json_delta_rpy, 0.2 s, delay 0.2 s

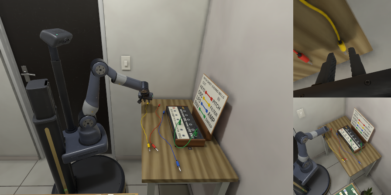R 548 78 51, 37 45 -82, -77 64 1, 27. Base. Camera 19 -983 696, 39 80 -46, 90 -43 3

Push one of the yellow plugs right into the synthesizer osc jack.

{"arm": {"position": {"x": 4.9, "y": 6.1, "z": -12.4}}}
